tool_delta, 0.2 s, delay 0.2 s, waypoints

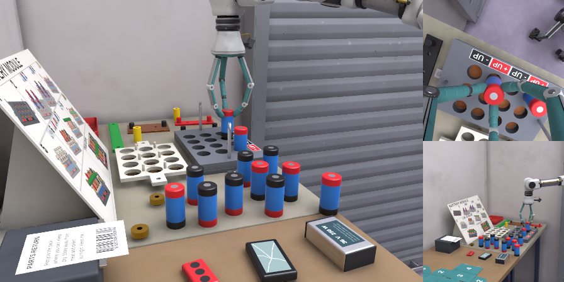R 40 223 909, 0 100 0, 21 0 -98, 26, tips 0 -18 198, 16 10 199, -18 10 199. Base. Camera 320, 0 31 95, 100 1 0

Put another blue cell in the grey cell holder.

R500500514500500501486t500520493i473485488m527484488 B500500500
